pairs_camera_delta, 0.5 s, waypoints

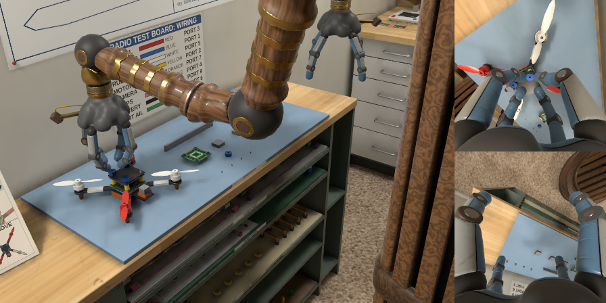R 343 -269 1546, 3 87 49, -83 30 -47, 195, tips 0 -110 179, 109 0 179, 0 109 179, -109 0 179. L -293 22 1245, 4 87 49, -93 -15 33, 31, tips 0 25 179, 25 0 178, 0 -25 179, -25 0 179. Base. Camera 1598, -3 -87 -49

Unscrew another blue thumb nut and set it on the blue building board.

R: position x=+0 y=+0 z=+0 rotation rx=+0.1 ry=+0.0 rz=+0.0 | L: position x=-3 y=+2 z=-3 rotation rx=+0.4 ry=+0.7 rz=+0.5 grip=+1 thumb thumb_x=+0 thumb_y=+0 thumb_z=+0 index index_x=+0 index_y=+0 index_z=+0 middle middle_x=+0 middle_y=+0 middle_z=+0 ring ring_x=+0 ring_y=+0 ring_z=+0 | base forward=+0 left=+0 turn_left=+0.0
